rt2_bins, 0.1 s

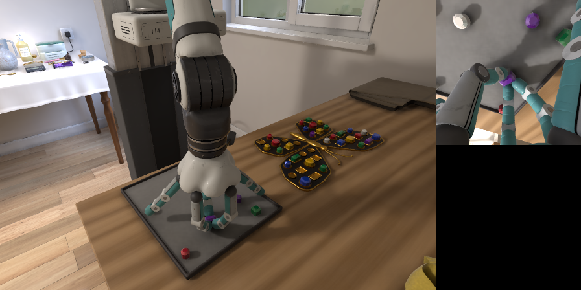R 645 -201 25, 0 0 -100, 92 -39 0, 13, tips 0 -15 147, 109 -35 133, 8 12 146, -8 12 146, -108 -35 134. Camera 931 -385 385, -70 50 -52, 59 81 -2

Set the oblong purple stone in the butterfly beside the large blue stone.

0 128 129 132 128 128 128 238 128 128 128 128 128 128 128 128 128 128 128 128 128 128 128
